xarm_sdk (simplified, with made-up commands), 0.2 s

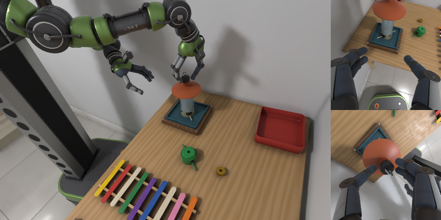R 678 43 209, -18 -13 -98, -79 -58 22, 41, tips 0 -30 145, 12 29 146, -12 29 146. L 495 64 154, 76 -8 -64, -11 -99 0, 82, tips 0 50 145, 12 -49 147, -12 -49 147. Base. Camera 786 -539 606, -25 69 -68, 97 23 -13
right.set_servo_cartesian([678.0, 43.4, 209.2, 167.4, 0.1, -53.6])
right.set_gripper_position(279)
right.move_thumb(0.0, -29.7, 145.4)
right.move_index(11.5, 28.7, 146.0)
right.move_middle(-11.5, 28.8, 146.4)
left.set_servo_cartesian([494.6, 63.5, 154.1, 179.9, -50.0, -6.1])
left.set_gripper_position(551)
left.move_thumb(0.0, 50.3, 145.5)
left.move_index(11.5, -48.5, 147.0)
left.move_middle(-11.5, -48.5, 147.0)
base.move(0.0, 0.0, 0.0)

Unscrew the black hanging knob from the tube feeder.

right.set_servo_cartesian([677.5, 43.7, 209.2, 167.4, 0.0, -53.7])
right.set_gripper_position(272)
right.move_thumb(0.0, -27.7, 145.4)
right.move_index(11.5, 27.2, 146.0)
right.move_middle(-11.5, 26.8, 146.4)
left.move_thumb(0.0, 49.7, 145.2)
left.move_index(11.5, -48.9, 147.0)
left.move_middle(-11.5, -48.9, 147.0)
